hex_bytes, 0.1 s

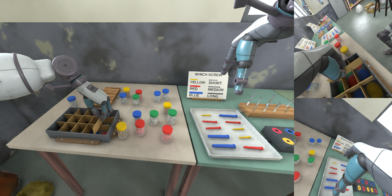R 269 150 341, 0 100 0, 32 0 95, 119, tips 21 -14 152, 30 130 154, 6 130 155. L -219 380 420, 0 100 0, -99 0 14, 0, tips 21 -48 152, 33 -67 154, 9 -66 154. Camera 455, 0 55 84, 100 0 0

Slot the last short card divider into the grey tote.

8007FF80080080080000080080080080080080080080080080380A85D800800800FFA800800800800800800800800800
